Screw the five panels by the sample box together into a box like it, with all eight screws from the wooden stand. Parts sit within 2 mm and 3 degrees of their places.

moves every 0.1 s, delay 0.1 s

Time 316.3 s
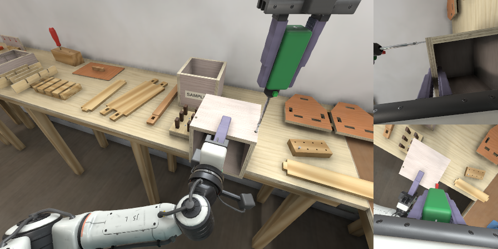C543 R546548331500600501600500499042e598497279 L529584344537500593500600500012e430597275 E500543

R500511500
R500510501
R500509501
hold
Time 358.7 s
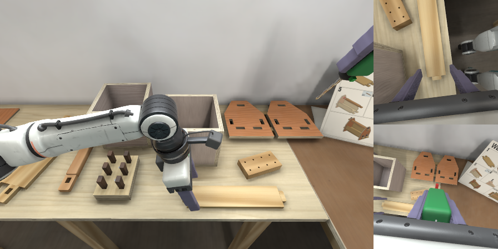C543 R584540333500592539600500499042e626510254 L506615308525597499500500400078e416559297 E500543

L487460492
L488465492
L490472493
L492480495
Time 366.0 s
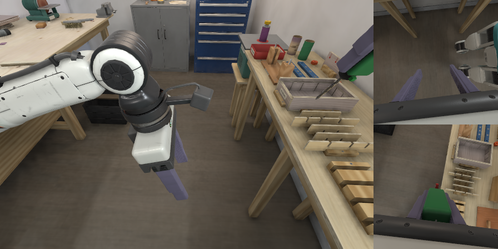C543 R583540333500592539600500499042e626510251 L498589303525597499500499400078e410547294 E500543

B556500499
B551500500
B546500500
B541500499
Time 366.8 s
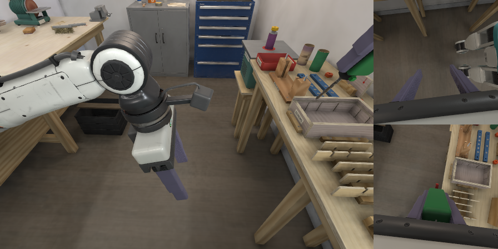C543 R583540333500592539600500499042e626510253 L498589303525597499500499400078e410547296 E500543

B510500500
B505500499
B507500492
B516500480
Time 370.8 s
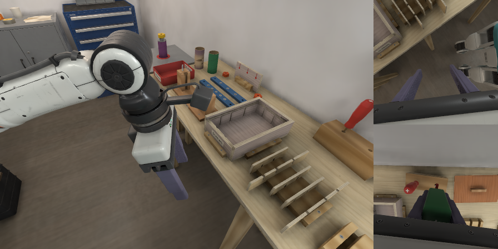C543 R640574335501600500534500406042e626519262 L498589303525597499500499400078e410547297 E500543

hold
hold
hold
hold
R499504500
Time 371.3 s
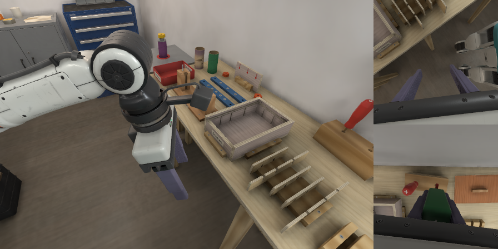C543 R640576335501600500533500406042e626520261 L498589303525597499500499400078e410547297 E500543

R499509500500499500500
R500511499
R500512500
R500514500
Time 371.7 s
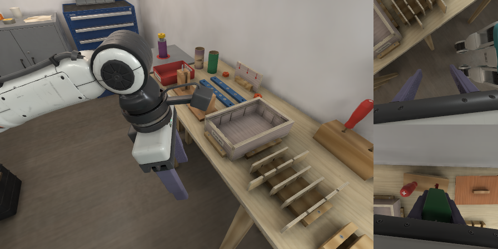C543 R639580335501600500534500406042e627522261 L498589303525597499500499400078e410547297 E500543

R500517500
R500519500
R500520499
R500518499
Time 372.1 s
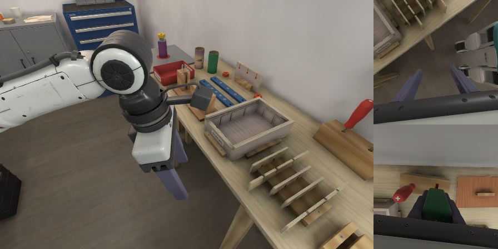C543 R639588335501600500534500406042e628525260 L498589303525597499500499400078e410547297 E500543

R500515500
R499508500
R499502500
hold
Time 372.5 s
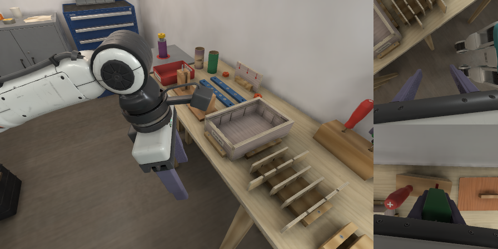C543 R639594335501600500534500406042e628527260 L498589303525597499500499400078e410547297 E500543

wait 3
R500498500
hold
hold
R500499500
hold
R500500500500500500533
hold
hold
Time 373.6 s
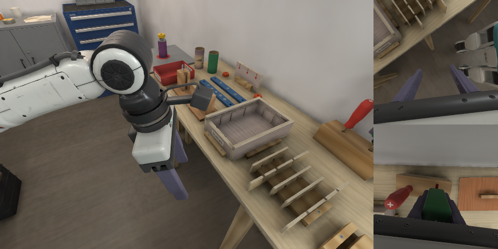C543 R639594335501600500534500406042e628527260 L498589303525597499500499400078e410547297 E500543

R500499500
hold
hold
R500498500
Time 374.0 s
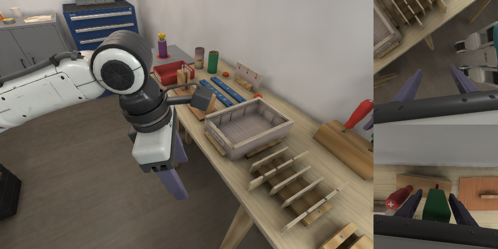C543 R640594335501600500534500406075e628527260 L499589303525597499500500400078e411547297 E500543

R500487500e498491500
R500473500e497487501
R500459500
R499451499
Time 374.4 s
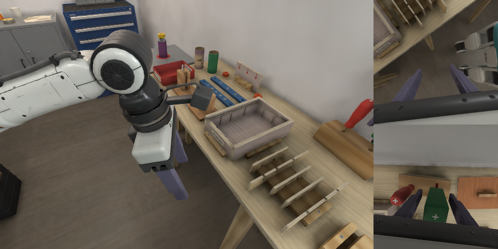C543 R640588335501600500534500406075e628524260 L498589303525597499500499400078e411547297 E500543

R498447499500500499500
R496449498500500498500
R486464493503500494500
R477481488505500490500
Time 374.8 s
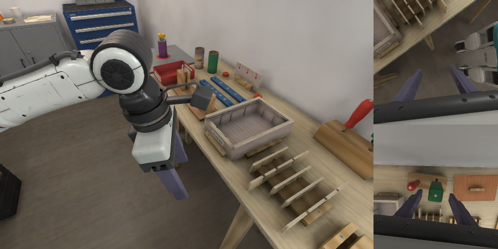C543 R639565334502600501534500406075e625517262 L498589303525597499500499400078e411547297 E500543

R476490486505500489500e511498477
R480493489504500491500
R487496494503500495500
R495499498
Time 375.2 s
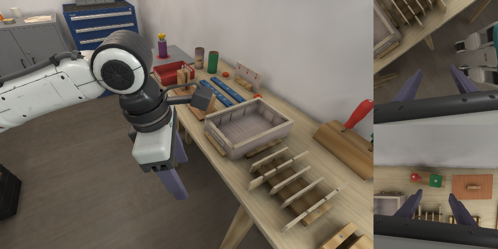C543 R630559330516598508534502406075e629516253 L499589303525597499500499400078e411547298 E500543

R499501499
hold
hold
hold
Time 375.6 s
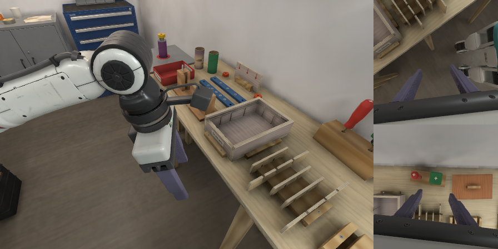C543 R628559329519598509534503406075e629516252 L499589303525597499500499400078e411547297 E500543

hold
R500501501
hold
hold
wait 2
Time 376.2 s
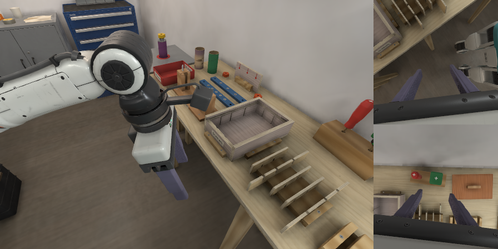C543 R628559329518598509534503406075e629516252 L498589303525597499500499400078e411547297 E500543

hold
hold
hold
hold
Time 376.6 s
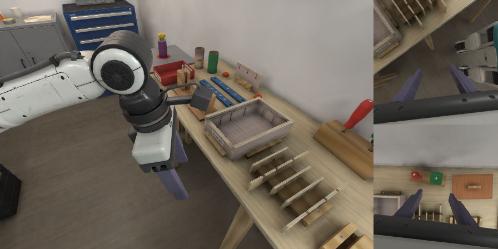C543 R628559329518598509534503406075e629516252 L498589303525597499500499400078e411547297 E500543

hold
hold
hold
hold
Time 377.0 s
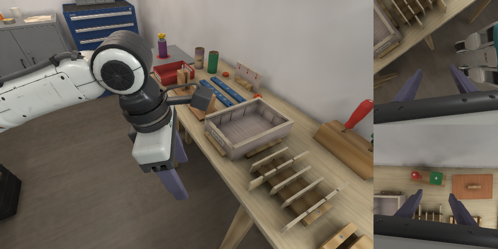C543 R628559329518598509534503406075e629516252 L498589303525597499500499400078e411547297 E500543

done
